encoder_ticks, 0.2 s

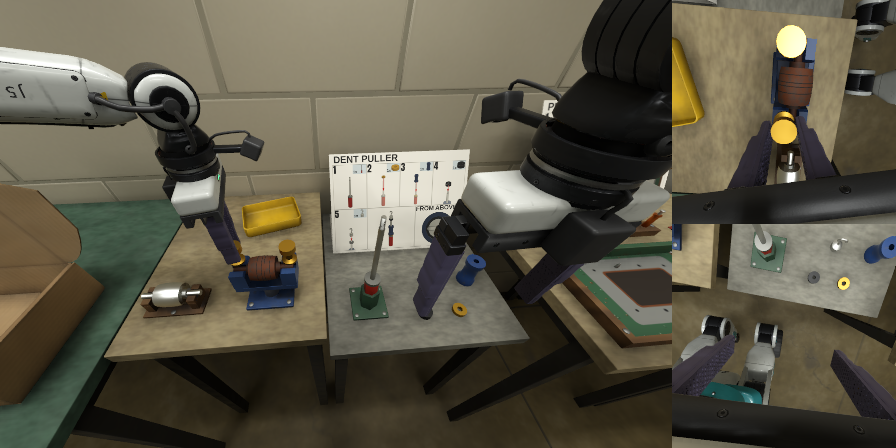R joints 117 56 -83 134 -59 100 -99, 280 -199 213, 0 0 -100, 0 -100 0, 128. L joints 123 31 -120 98 -63 76 157, 462 150 141, 0 0 -100, -98 -19 0, 31. Torso joints 320. Base. Camera 153 -10 475, 73 -9 -68, -12 -99 0
3375,2687,1100,3571,1377,3182,925,128,3448,2398,680,3168,1329,2909,3839,31,320,0,0,2048

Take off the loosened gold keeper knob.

3375,2688,1100,3572,1377,3182,925,128,3449,2397,682,3167,1332,2912,3841,18,320,0,0,2048
